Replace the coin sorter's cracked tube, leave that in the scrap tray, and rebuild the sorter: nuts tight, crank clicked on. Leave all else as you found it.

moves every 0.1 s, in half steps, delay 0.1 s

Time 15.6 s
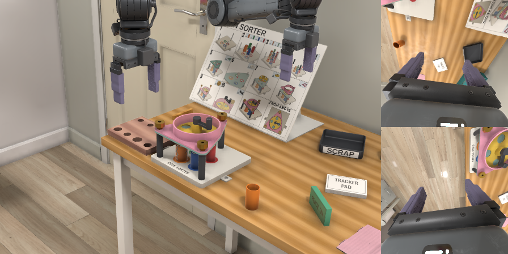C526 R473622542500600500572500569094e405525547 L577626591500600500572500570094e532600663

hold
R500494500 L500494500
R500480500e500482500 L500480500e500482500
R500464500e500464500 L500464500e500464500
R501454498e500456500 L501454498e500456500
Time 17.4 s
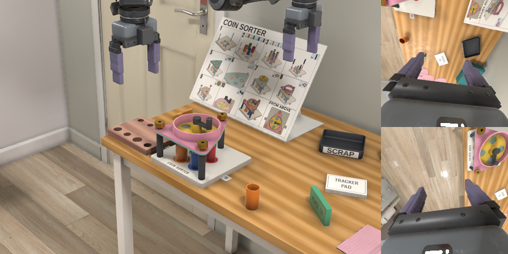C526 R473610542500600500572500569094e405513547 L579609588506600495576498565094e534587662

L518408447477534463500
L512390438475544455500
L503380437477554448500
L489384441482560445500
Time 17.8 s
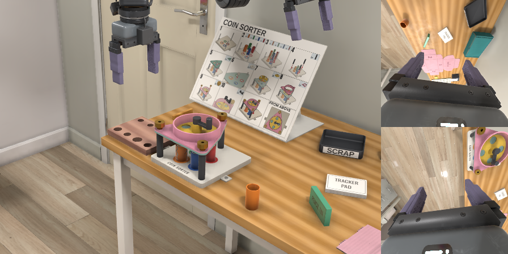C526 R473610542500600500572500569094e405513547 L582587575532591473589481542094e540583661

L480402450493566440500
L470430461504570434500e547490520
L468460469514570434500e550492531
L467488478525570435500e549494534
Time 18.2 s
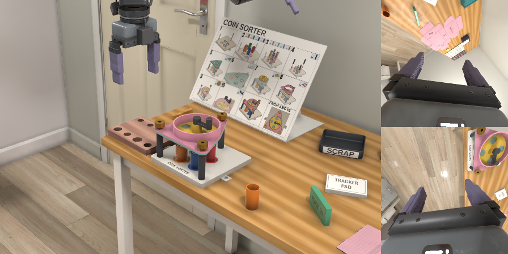C526 R473610542500600500572500569094e405513547 L576568564551568447575435489094e550580665

L463508486531570433500e548494536
L457528494537572431500e550492538
L454546500542576428500e550488544
L450562508546578427500e551488548
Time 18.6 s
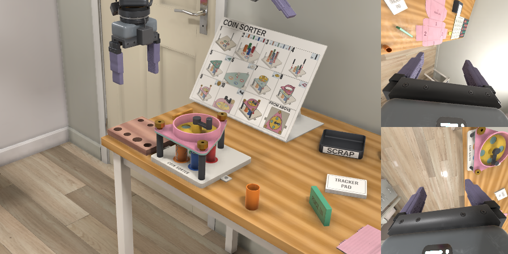C526 R473610542500600500572500569094e405513547 L568571562552557437523419445094e561578674

L446576522548580428500e547486549
L436580531549584430500e542480544
L414580535547588431500e535480536
L382576538545596431500e523482516
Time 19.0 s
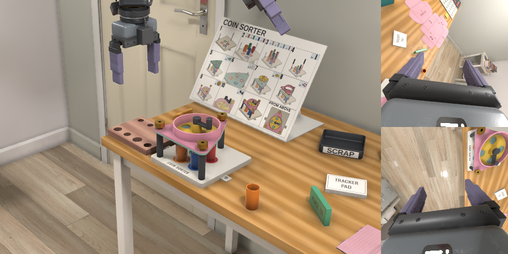C526 R473610542500600500572500569094e405513547 L554588568540557428443454432094e571574683

L350576544544602434500e509484493
L335578555540606435500e498484478
L333584572538610435500e494486471
L347586591534610436500e491486467
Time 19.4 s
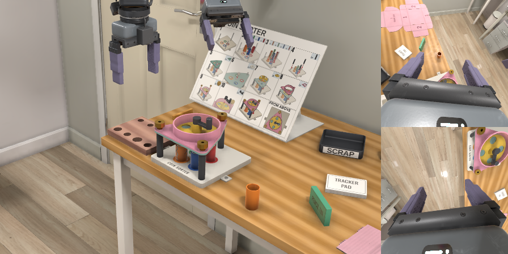C526 R473610542500600500572500569094e405513547 L516608581509569428402519505094e572570680

L370586607531608439500e491486469
L395584621530608444500e492486471
L418580629527606449500e492482473
L440574633526602451500e492484473
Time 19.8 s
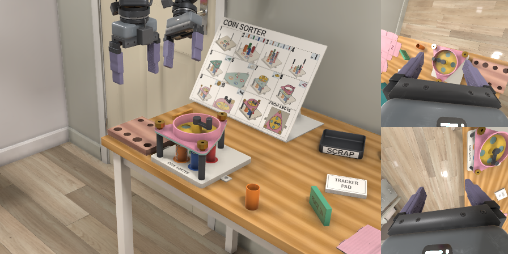C526 R473610542500600500572500569094e405513547 L492627608490584446454544577094e571567674

L461568634525596456500e490486472
L481560630525590462500e493486477
L498550625522586467500e494484479
L508542616521578471500e495486481
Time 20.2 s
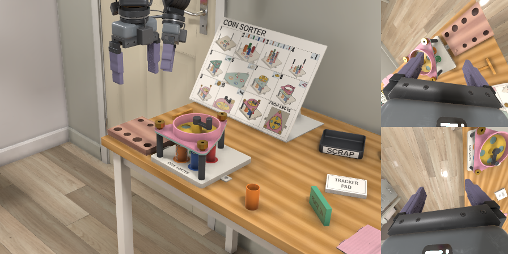C526 R473610542500600500572500569094e405513547 L487639634488594468520534592094e569563669

L517534605522570475500e493488481
L522524592521564479500e493488483
L527518580518554482500e495488483
L525514568515546487500e497490488
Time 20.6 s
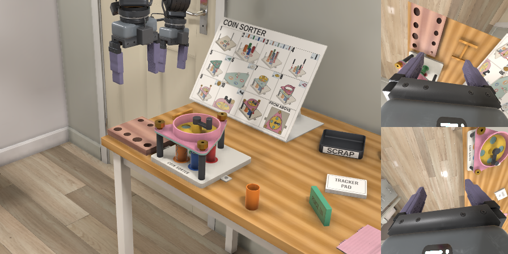C526 R473610542500600500572500569094e405513547 L492647659494599490573511568094e568561666

L523510554514538490500
L522506542510528491500
L514504527507518494500
L506502515505510496500
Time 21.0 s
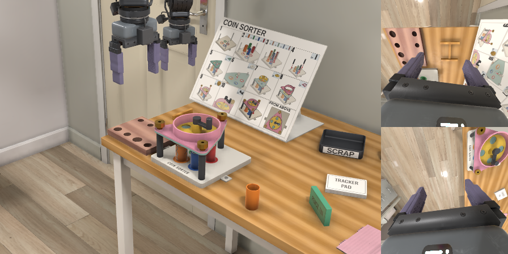C526 R473610542500600500572500569094e405513547 L497648668499600498586502551094e568560665

hold
L500500500
hold
hold
hold
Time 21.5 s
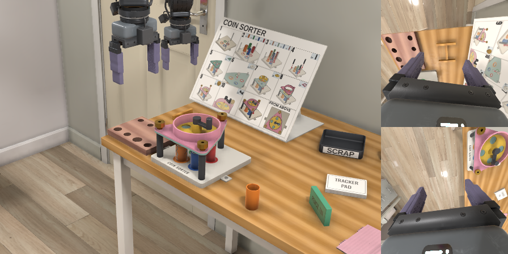C526 R473610542500600500572500569094e405513547 L497649669500600500587500548094e568560665

B500498503
B501494509
B502490517
B502486523
B503482529
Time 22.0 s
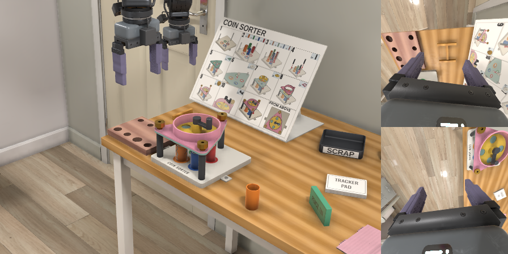C526 R476610540500600500569500572094e409513541 L496649668500600500586500552094e566560667

B504477535
B505474542
B505471547
B506468552
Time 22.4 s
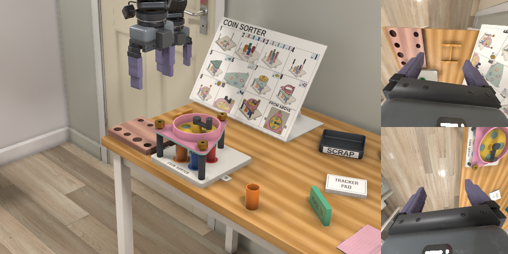C526 R486610535500600500560500580094e420513527 L491649664500600500579500561094e560560671

B507464557
B508461562
B509459566
B509457571
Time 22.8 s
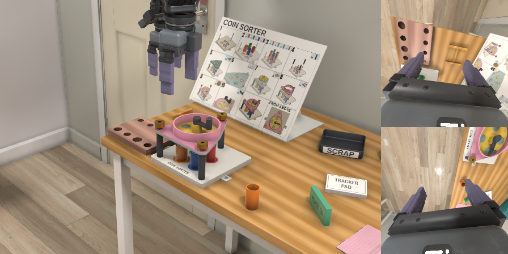C526 R503610528500600500545500589094e441513508 L484649656500600500566500575094e551560676

B510455574
B510453576
B510452578
B511451580
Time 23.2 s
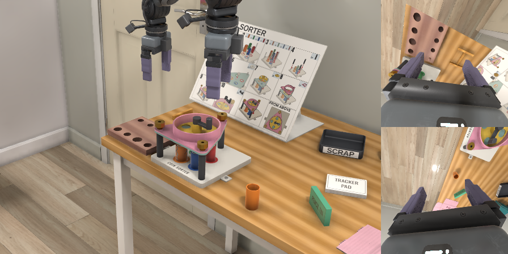C526 R529610525500600500520500598094e470513491 L477649643500600500545500589094e538560679

B511450582
B511449582
B511449582
B511449582
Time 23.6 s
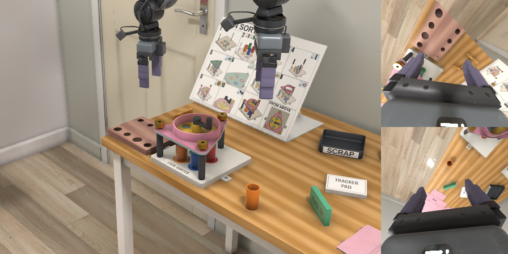C526 R551610527500600500498500600094e506513480 L474649631500600500524500597094e524560680

B511450581
B511451580
B511452578
B510454575
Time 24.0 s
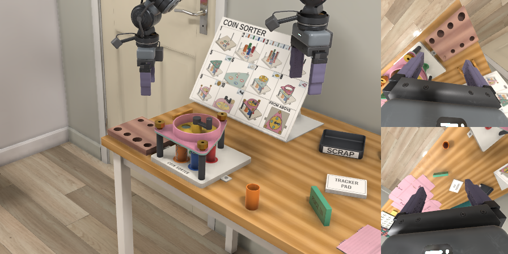C526 R574610536500600500473500596094e543513479 L474649618500600500499500600094e510560677

B510456572
B509458569
B508460565
B507463560
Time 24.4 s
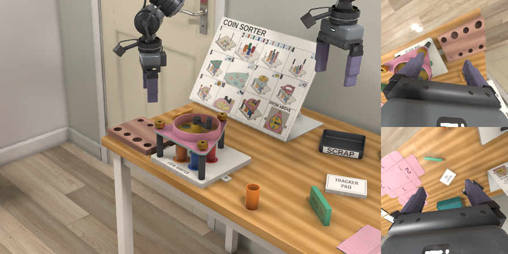C526 R593610548500600500452500588094e574513485 L477649606500600500477500597094e499560672

B507466555
B506469550
B505472545
B504475539
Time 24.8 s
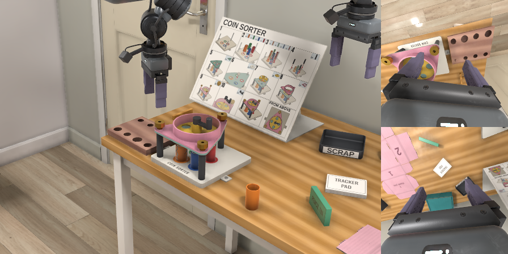C526 R605610560500600500438500579094e595513494 L481649597500600500461500592094e492560666

B504479533
B503484527
B502488521
B501492514
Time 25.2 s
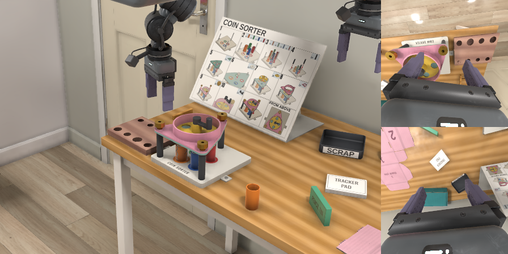C526 R611610568500600500431500572094e606513501 L484649593500600500452500588094e489560663

B501495507
hold
hold
hold
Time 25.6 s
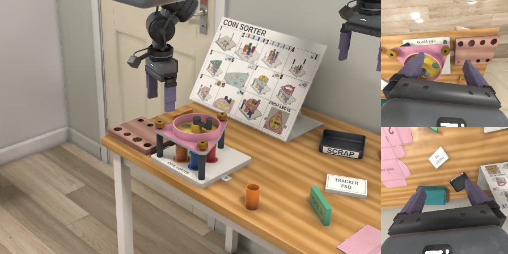C526 R612610569500600500430500571094e608513502 L485649592500600500450500587094e489560663

hold
hold
R491504498500498500460 L500508500500500500460e502498499
R479508498500496500460 L498518501500500500460e506496498
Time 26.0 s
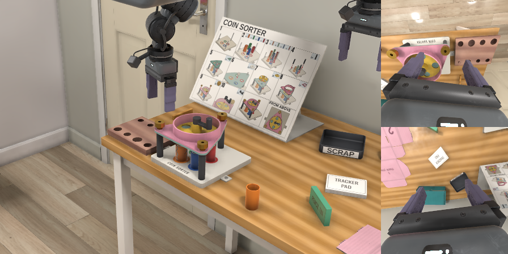C526 R610610569500600500429500570094e608513501 L485650592500600500450500587094e489560663

R460516497500492500460 L496532501500502500460e505498496
R443524495500486500460 L496540501e498508499
R424532495500482500463 L498534501500500500460
R412536496500480500500 L498522501500500500463
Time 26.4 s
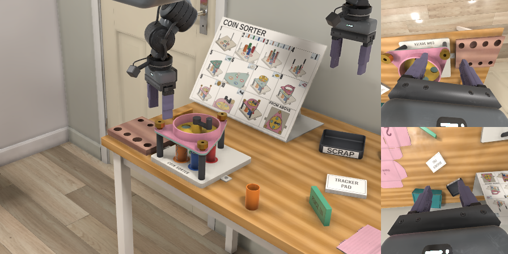C526 R599615568500600500423500563048e608515502 L484657592500600500451500587063e489561662

R407538493500478500500 L498510501
R403540494500478500500
R403540494501478502500e506516550
R405538494501478502500e504520559
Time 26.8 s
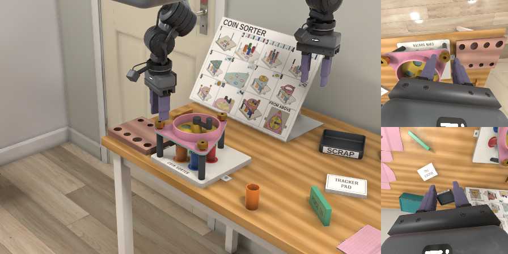C526 R575625566500600500412500548040e610519511 L484658592500600500451500587040e488562662

R404538492500478500500e504548557
R402540492500476500500e500560565
R403540494500476500500e492554581
R405538494500478500500e486550591
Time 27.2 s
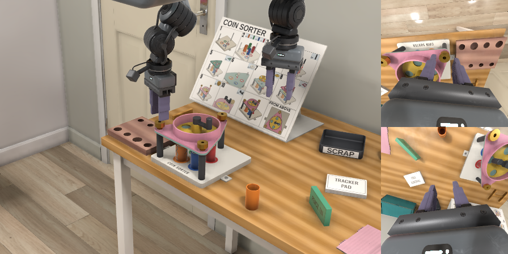C526 R556633565501600500406501533040e609530527 L484658592500600500451500587040e488562662

R403538494501478502500e475554594
R402540492501478502500e464558600
R403540494500478500500
R405540494500478500500
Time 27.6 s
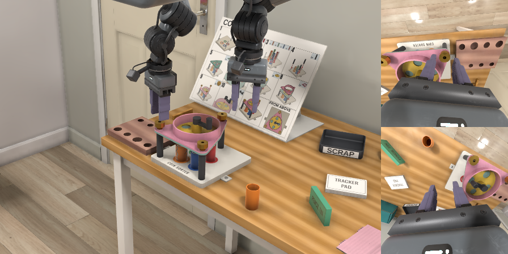C526 R534642563500600500401500517040e601544550 L484658592500600500451500587040e488562662

R407540493500478500500
R413542493500480500500
R434548496500486500500
R460550497500490500500
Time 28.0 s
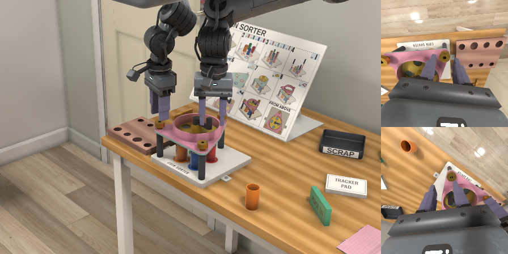C526 R516652562500600500400500502040e586559565 L484658592500600500451500587040e488562662

R482540497
R496526499e499524484
R504514499
R502504499
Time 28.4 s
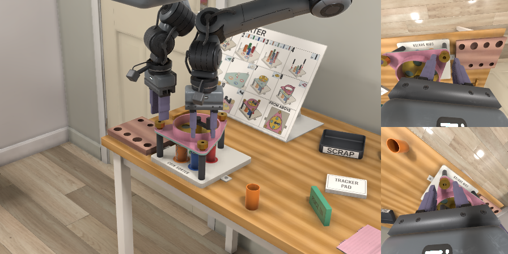C526 R514658561500600500400500500040e584565563 L484658592500600500451500587040e488562662

hold
hold
R500508500500500500497 L500508500500500500497
R500516500 L500516500
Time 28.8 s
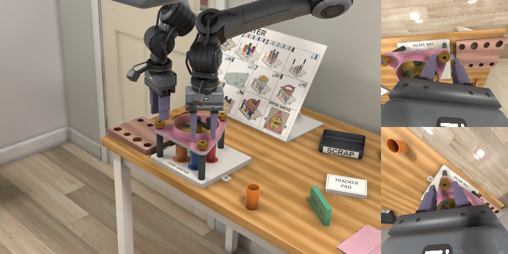C526 R514659562500600500400500500040e584565563 L484659592500600500451500587040e488562662

R498522501500502500500e504522476 L498522501e511492495
R500526500e504534462 L499526498e531478485
R500524500500502500500e504532463 L502524499498498501500e532478483
R500518500e503522474 L500518500e525484487
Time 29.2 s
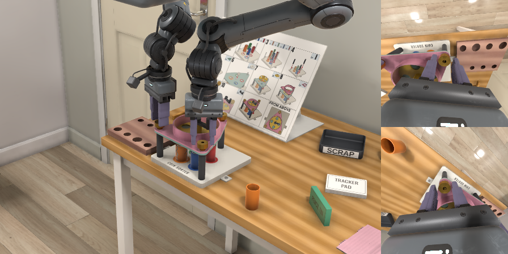C526 R513665562500600500400500501037e584571557 L484665592500600500450500587037e493560659

Re501510487 L499508502500500500500e514492492
R501502502 L500502500
hold
R500500500500500500463 L500500500500500500463
hold
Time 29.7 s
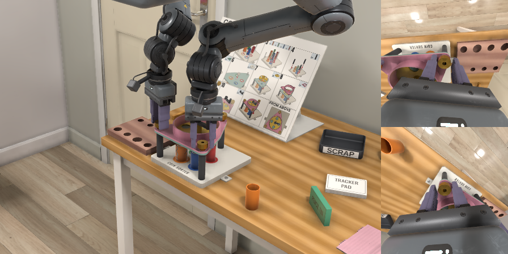C526 R513665562500600500400500501037e584572555 L484665592500600500451500587037e494558658

hold
hold
hold
hold
R500500500500494500500 L500500500500492500500
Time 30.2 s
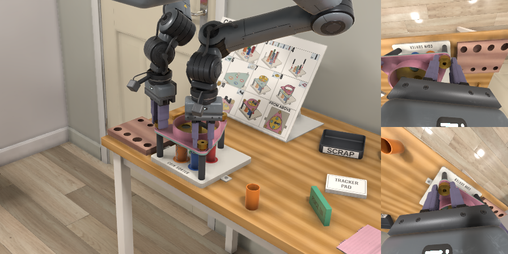C526 R513665562500600500400500501028e584572555 L484665592500600500450500587028e494559658

R500500500500456500500 L500500500500454500500
R500500500500418500500e498476530 L500500500500414500500
R500500500500400500500e498482523 L500500500500396500500e450538520
R500500500500396500500e499492511 L499500498500392500500e431552522
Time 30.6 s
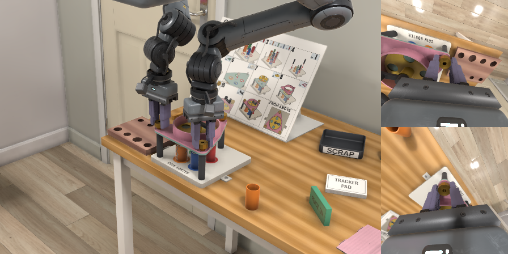C526 R513665562500600500413500452028e584569559 L484665592500600500413500548028e487564661

R500500500500398500500e501496504 L500500500500392500500
R500500500500398500500e499496504 L500500500500392500500
R500500500500398500500e501502498 L500500500500392500500
R502500499500398500500e501502498 L502500499500392500500
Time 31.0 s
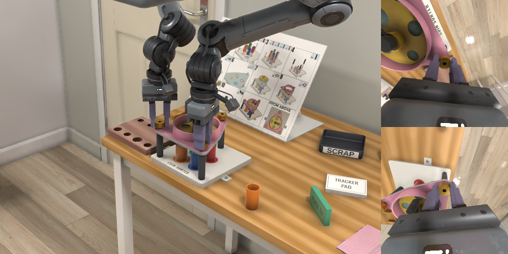C526 R513665562500600500472500404028e583569560 L484665592500600500405500468028e475572663

R502500499500398500500e501502498 L502500499500392500500e473520499
R501500502500398500500e499496504 L502500499500392500500
R501500502500398500500e499498502 L502500499500392500500
R501500502500398500500e501502498 L502500499500392500500e478518496
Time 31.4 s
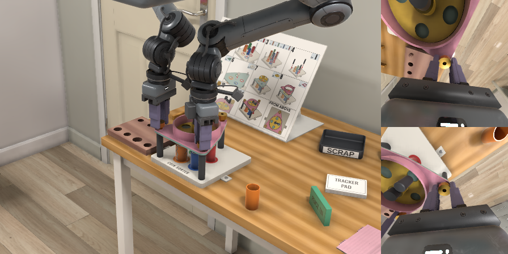C526 R513665562500600500557500418028e584568560 L484665592500600500470500405028e468578663

R501500502500398500500e501500502 L502500499500392500500e499504498
R501500502500398500500e499498502 L502500501500392500500e504500499
R501500502500398500500e499496504 L502500501500392500500e508494500
R501500502500400500500e499502498 L502500501500392500500e506496498
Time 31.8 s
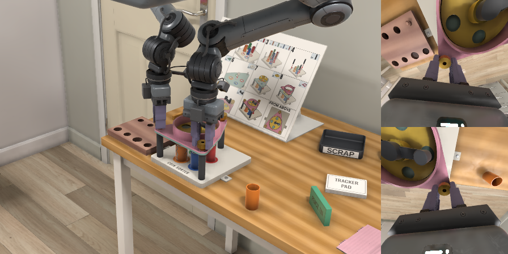C526 R513665562500600500596500472028e584568560 L484665592500600500540500409028e468578663

R501500502500398500500e499502498 L502500501500392500500e506498498
R501500502500398500500e499502498 L502500501500392500500e499502498
R501500502500398500500e499496504 L502500501500392500500e502500499
R501500502500398500500e499498502 L501500502500392500500e499500498
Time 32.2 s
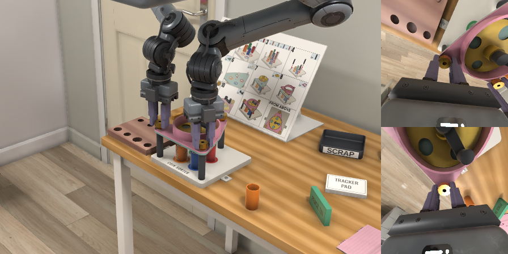C526 R513665562500600500588500548028e584568560 L484665592500600500595500468028e468578663

R501500502500398500500e499502496 L501500502500392500500e502498499
R501500502500398500500e498498501 L501500502500392500500e506496500
R501500502500398500500e499498502 L501500502500392500500e500500500
R501500502500398500500e499496504 L501500502500392500500e500500500
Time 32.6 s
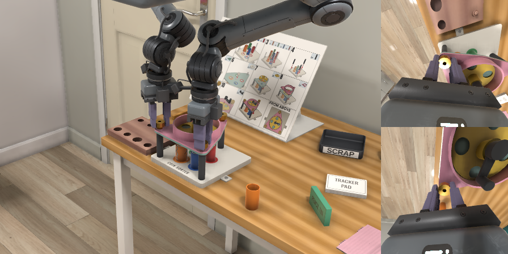C526 R513665562500600500529500596028e584568560 L484665592500600500588500548028e469578663

R501500502500398500500e499502498 L501500502500392500500e498502501
R500500500500398500500e499496504 L499500502500392500500e498500501
R500500500500398500500 L499500502500392500500e496502501
R500500500500402500500 L499500502500396500500
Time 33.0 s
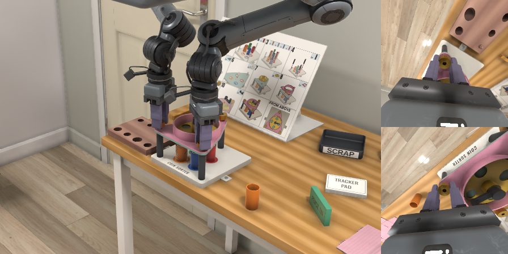C526 R513665562500600500453500588028e583566563 L484665592500600500524500597028e468578663

R500500500500422500500 L498500501500418500500
R500500500500444500500 L498500501500442500500
R500500500500454500500e488476530 L498500501500452500500e489506499
R498500501500456500500e467450561 L498500501500452500500
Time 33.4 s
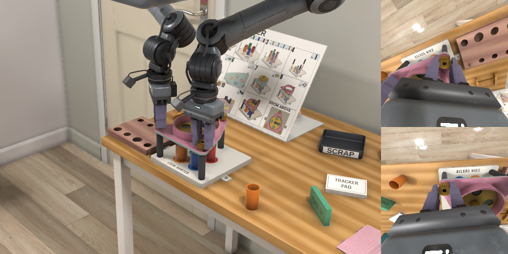C526 R513665562500600500414500552028e580561570 L484665592500600500468500595028e464581662

R498500501500466500510e450436579 L498500501500462500510
R500500500500484500500
Re489488513
hold
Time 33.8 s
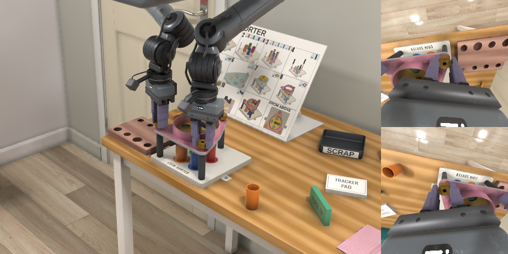C526 R513665562500600500409500541028e574552580 L484665592500600500457500590038e463582662

hold
hold
hold
hold
R500500500500546500500 L502498499500546500500
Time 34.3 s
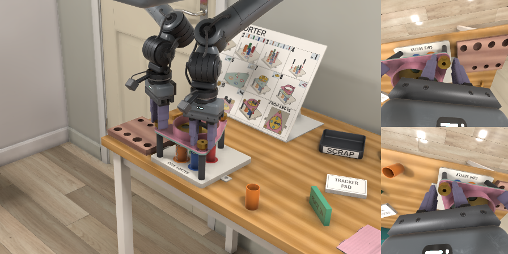C526 R513665562500600500411500546038e574552580 L484665592500600500461500592038e463582662

R500500500500594500500e532536458 L502500499500592500500
R498500501500608500500e547568418 L502500499500608500500
R498500501500608500500e549592386 L500500500500608500500
R501500498500608500500e531574404 L499500498500608500500
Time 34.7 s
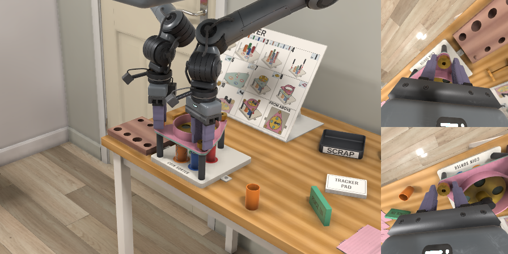C526 R513665562500600500463500593038e583566563 L484665592500600500531500595038e469577663

R504502499502608499500 L500500500501608502500
R501500504502608499500 L501500502501610502500e539470499
R500500500500608500500e499520473 L500500500500608500500
R500500500500610500500 L500500500500608500500
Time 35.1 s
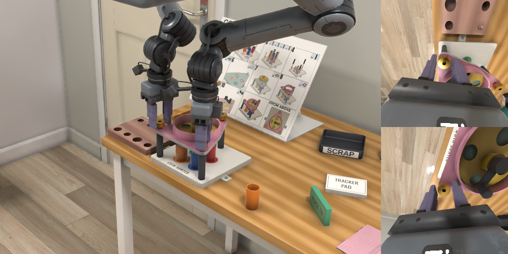C526 R513665562500600500544500590038e585573553 L484665592500600500591500540038e478571663

R498500501500610500500 L498500501500608500500e522482498
R500500500500608500500 L500500500500610500500e515486500
R500502500500608500500e498508492 L500500500500610500500e506494500
R500500500500608500500 L502500501500608500500e506496500
